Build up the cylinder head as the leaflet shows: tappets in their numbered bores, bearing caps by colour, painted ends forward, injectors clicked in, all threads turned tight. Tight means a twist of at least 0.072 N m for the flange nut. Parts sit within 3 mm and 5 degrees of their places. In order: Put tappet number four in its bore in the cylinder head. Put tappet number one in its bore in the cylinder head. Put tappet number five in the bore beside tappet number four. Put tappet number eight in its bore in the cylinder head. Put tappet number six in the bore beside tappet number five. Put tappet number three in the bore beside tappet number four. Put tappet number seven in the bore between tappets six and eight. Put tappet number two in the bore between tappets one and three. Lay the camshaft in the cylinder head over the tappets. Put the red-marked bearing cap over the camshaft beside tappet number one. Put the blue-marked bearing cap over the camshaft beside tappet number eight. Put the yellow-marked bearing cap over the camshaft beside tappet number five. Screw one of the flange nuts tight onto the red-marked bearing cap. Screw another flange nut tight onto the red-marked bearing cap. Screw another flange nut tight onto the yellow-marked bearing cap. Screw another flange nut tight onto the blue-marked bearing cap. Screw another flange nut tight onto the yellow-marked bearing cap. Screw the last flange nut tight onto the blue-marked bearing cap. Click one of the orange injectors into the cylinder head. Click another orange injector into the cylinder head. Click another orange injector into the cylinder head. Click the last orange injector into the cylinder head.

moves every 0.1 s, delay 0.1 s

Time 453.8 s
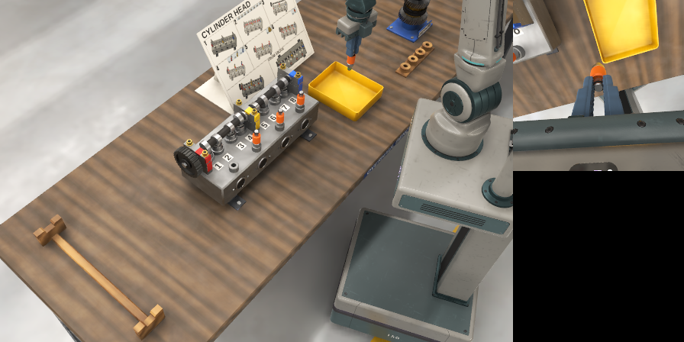C553 R566763554500600500580500560011e620649512

R459491461
R459492461
R459492461
R458493461e484504504
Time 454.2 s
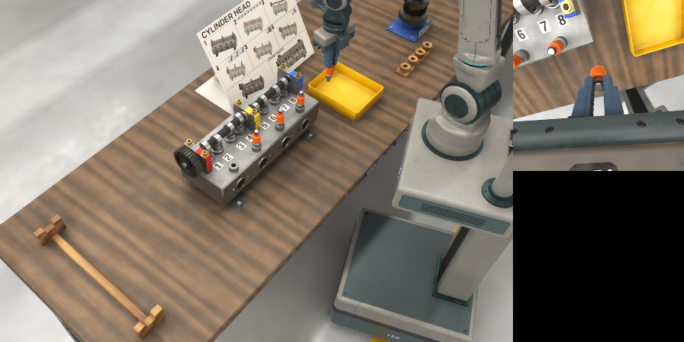C553 R550759540501600500580499560011e616650510

R458494461
R459495462
R459495461
R458496461
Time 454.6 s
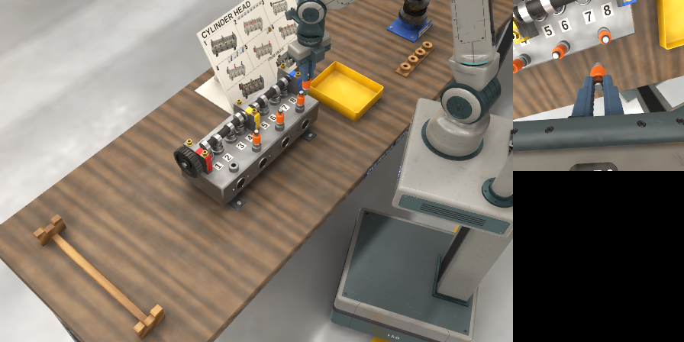C553 R533757524501600500580499560011e608652511

R458497461
R458499461500500501500
R458500461
R459502461
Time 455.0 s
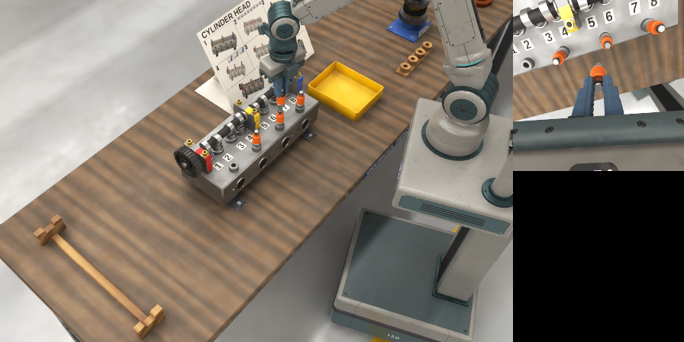C553 R512756505501600500580499560011e591659511

R459505461
R459509461
R460513462e461527490
R462521465
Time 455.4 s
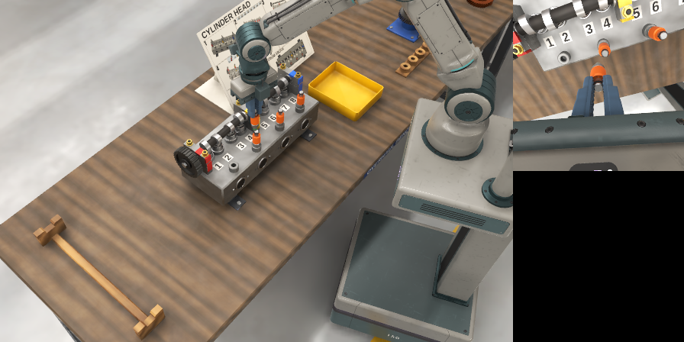C553 R497759491501600500580499560011e579666507

R467529469
R478533478
R488532489
R496524497
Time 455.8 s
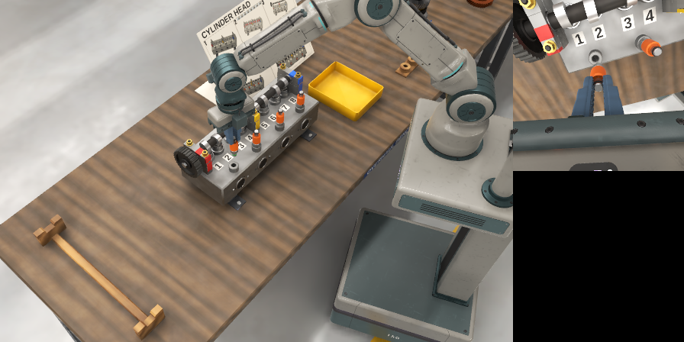C553 R485773479501600500580499560011e563680502

R500516500
R501507500
hold
R500500501
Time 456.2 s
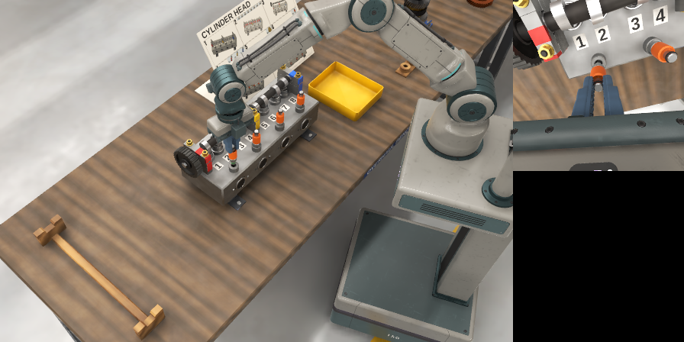C553 R484777479500600500580500560011e561681502

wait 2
R501501500
R501503500
R501505500
R500506500
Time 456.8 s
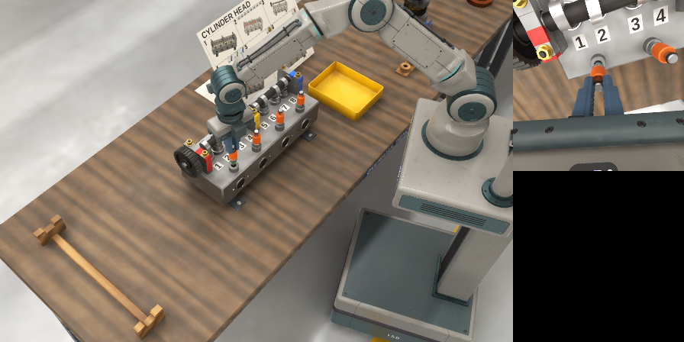C553 R485778479500600500580500560011e561682502

R500506500
R500506500
R500505500
R500505500
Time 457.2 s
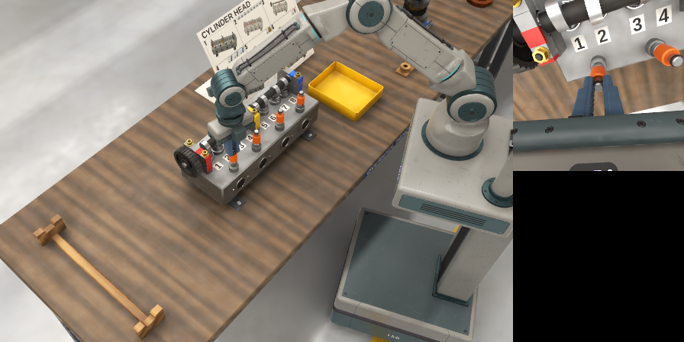C553 R485781479500600500580500560011e560683502

R500505500
R500506500
R500505500
R500506500
